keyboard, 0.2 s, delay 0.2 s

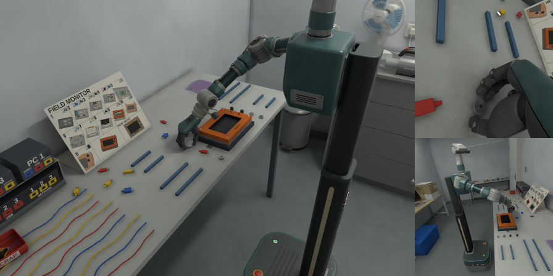R -97 900 1261, 0 100 0, -87 0 -49, 32, tips 15 23 125, 24 71 126, 6 70 126, -10 40 66, -21 39 60. Base. Camera 1715, -1 57 82, 100 2 0

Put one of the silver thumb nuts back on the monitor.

> x18 thumb 0 2 0 index 0 -3 0 middle 0 -3 0
